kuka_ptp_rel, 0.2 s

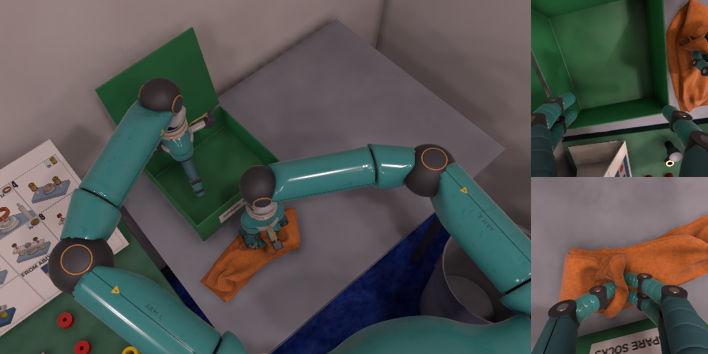R joints 125 11 -76 75 92 -88 -16, 428 182 39, 1 2 -100, -29 96 2, 4, tips 0 -11 143, 12 10 145, -12 10 145. L joints 128 80 -86 86 -74 94 -129, 565 318 152, 0 0 -100, -96 -30 0, 110, tips 0 64 146, 12 -63 147, -12 -63 147. Torso joints 355. Base. Camera 4 190 1042, 49 -3 -87, -17 -98 -6

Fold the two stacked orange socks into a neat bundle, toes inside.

R: GRIP(45.4)
R: SET_thumb({thumb_x 0.0, thumb_y -8.2, thumb_z 0.2})
R: SET_index({index_x 0.0, index_y 7.2, index_z 0.7})
R: SET_middle({middle_x 0.0, middle_y 7.1, middle_z 0.3})
L: GRIP(109.7)
